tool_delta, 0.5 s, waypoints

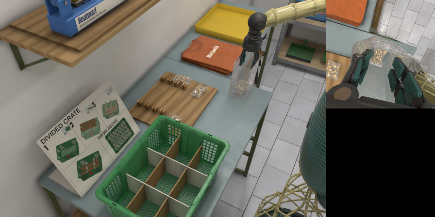R 420 956 1307, -1 100 0, 86 1 -52, 49. Camera 1134, -1 70 71, 100 2 0

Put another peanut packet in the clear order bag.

R479464401499501500500
